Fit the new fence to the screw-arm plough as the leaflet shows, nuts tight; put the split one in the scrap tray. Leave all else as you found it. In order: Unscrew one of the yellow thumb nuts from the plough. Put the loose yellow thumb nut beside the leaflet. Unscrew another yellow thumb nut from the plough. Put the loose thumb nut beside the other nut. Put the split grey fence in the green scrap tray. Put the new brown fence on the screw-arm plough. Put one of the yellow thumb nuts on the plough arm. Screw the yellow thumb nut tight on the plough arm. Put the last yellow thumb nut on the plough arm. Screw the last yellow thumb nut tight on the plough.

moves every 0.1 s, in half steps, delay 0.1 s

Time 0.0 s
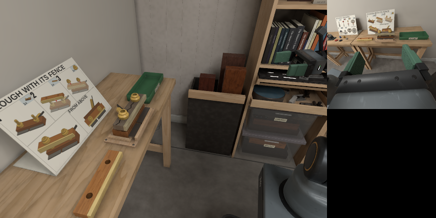C536 R607570411400507504504495600094e620524347

hold
B504500498
B513500494
B526500488
B538499482
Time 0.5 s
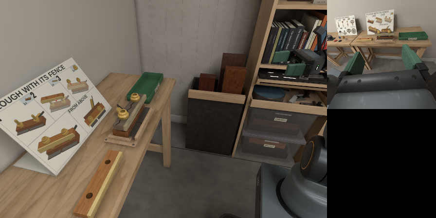C536 R602570414400507506506495600094e615524349

B548499476
B556499474
B562498472
B565498470
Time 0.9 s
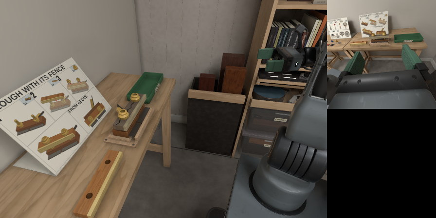C536 R589570424401507513513495599094e596524359

B564498471
B560499474
B554499475
B546499478
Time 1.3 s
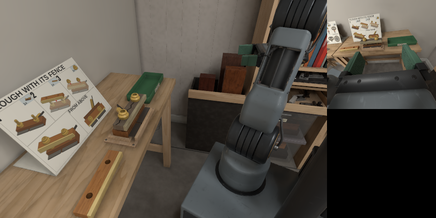C536 R573570439403507522522495597094e576524372

B535499483
B522500491
B509500498
hold
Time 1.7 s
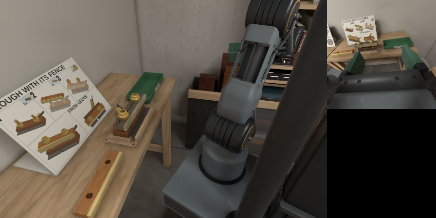C536 R569570443403507524524495597094e569524377

hold
hold
hold
hold
R478510505487492494476
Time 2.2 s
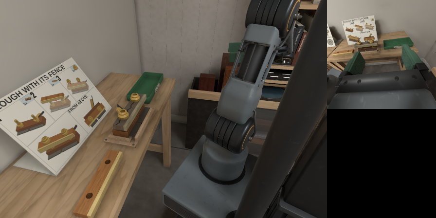C536 R569570443403507524524495597094e569524377

R453520510470482488500
R422532514455472478500
R403542514443466466500
R391548511439466454500
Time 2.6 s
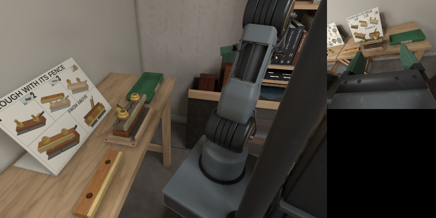C536 R557575445403523505510518598077e565524381

R387550506440470445500
R386548500447474435500
R385546497457480430500
R385542495470486424500
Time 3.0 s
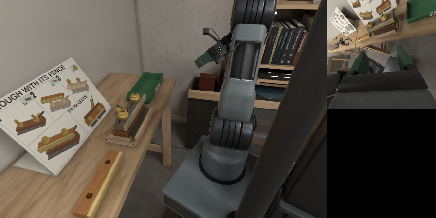C536 R530587446427560466509557582070e555525386

R386536496483490423500
R385528495497496427500
R383522494510500433500
R383512489523502441500
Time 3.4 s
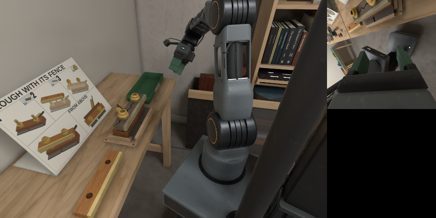C536 R508593445464584459533552579070e543526387

R383504486531506451500
R380498482535508463500
R381498478539508473500
R393512474537506483500
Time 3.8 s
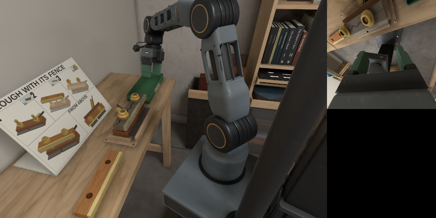C536 R483594442494598481549519585070e532527384

R412528474531504492500
R450538485518504497500
R484542495
R502528501
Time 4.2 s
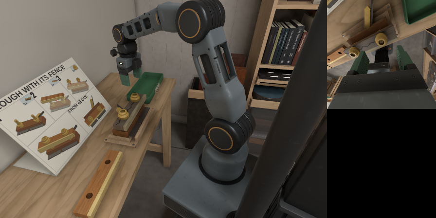C536 R467600437501600500552500585070e526528382

R502512501
hold
hold
hold
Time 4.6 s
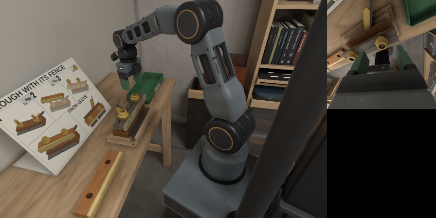C536 R468602437500600500552500585070e526528382

R508520495
R513544491
R509564494
R504572498
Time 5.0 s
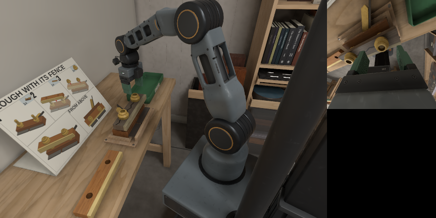C536 R469610436500600500552500585070e525529383

R500562500
R500538500
R500518500
hold
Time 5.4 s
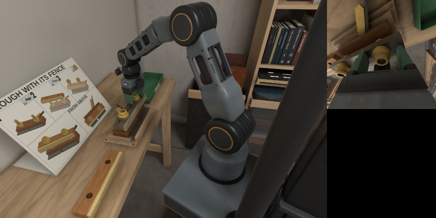C536 R469620437500600500552500585070e523531385

hold
hold
R500500500502500501460
hold
hold
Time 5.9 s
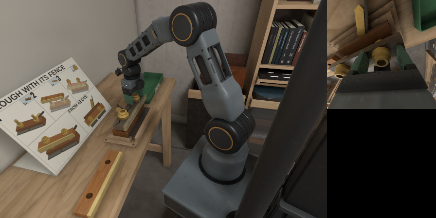C536 R469620437500600500552500585062e523530385

hold
hold
hold
hold
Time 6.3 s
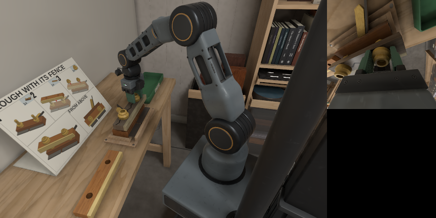C536 R469620437500600500552500585042e523530385

hold
R500500500500474500500
R500498500500430500500
R500498500500398500500
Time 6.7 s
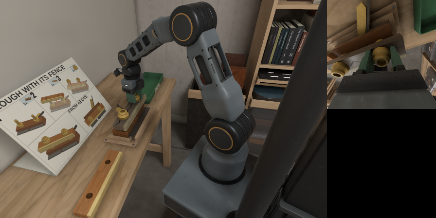C536 R469620437500600500531500595042e523530385

R500498500500388500500
R500498500498388499500
R500498500498388499500
R500498500498388499500
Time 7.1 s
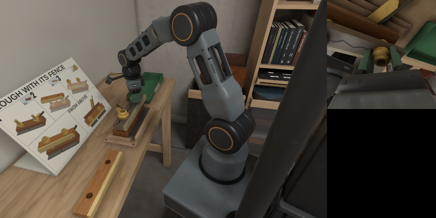C536 R469620437500600501442499581042e523530385

R500498500498388499500
R500498500498386499500
R500498500498386499500
R500498500498386499500
